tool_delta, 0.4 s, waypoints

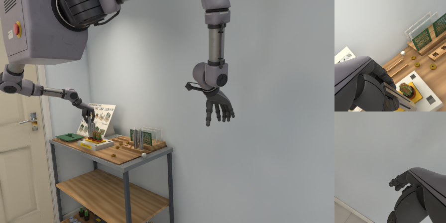R 195 173 869, 0 100 0, 65 0 76, 96, tips 15 -12 123, 26 105 124, 5 106 125, -16 106 122, -40 102 103. L -538 249 1408, 1 100 1, -67 1 -74, 15, tips 15 -32 124, 22 -62 125, 5 -61 126, -12 -43 56, -28 -40 51. Base. Camera 453, -1 14 99, 100 4 0

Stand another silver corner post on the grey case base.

R500500500500500500500 L373500528500500501486t502483494i499509497m500509496r500500500l500501500 B500500500
